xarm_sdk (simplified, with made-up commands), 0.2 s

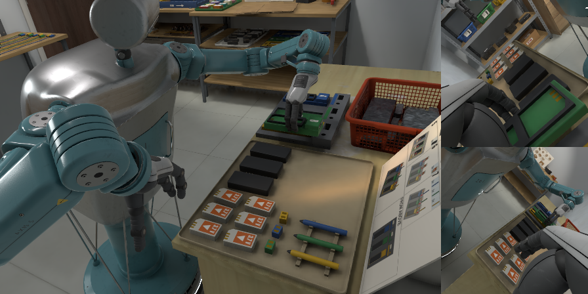R 449 -311 951, 0 0 -100, -11 99 0, 96, tips 15 -12 123, 21 106 124, 4 106 125. L 526 244 836, 1 0 -100, 4 100 0, 52, tips 15 -12 125, 21 -79 125, 4 -79 125. Base. Camera 734 -608 1317, -40 74 -54, 90 42 -9
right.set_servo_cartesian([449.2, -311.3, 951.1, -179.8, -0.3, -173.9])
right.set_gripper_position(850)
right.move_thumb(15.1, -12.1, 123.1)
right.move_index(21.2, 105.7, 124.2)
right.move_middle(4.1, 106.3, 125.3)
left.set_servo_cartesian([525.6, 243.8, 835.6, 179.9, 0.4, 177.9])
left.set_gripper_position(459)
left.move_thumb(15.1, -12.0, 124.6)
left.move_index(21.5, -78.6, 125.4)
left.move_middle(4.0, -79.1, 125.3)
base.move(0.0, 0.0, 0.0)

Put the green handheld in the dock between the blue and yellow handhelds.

right.set_servo_cartesian([449.1, -311.3, 951.1, -179.7, -0.3, -173.9])
right.move_thumb(15.0, -12.0, 123.1)
right.move_index(21.2, 105.6, 124.3)
left.set_servo_cartesian([515.2, 297.6, 835.9, 180.0, 0.0, 177.9])
left.set_gripper_position(327)
left.move_thumb(17.4, -45.5, 117.2)
left.move_index(20.8, -57.6, 121.3)
left.move_middle(4.1, -66.8, 122.1)
base.move(0.1, -0.2, 0.0)
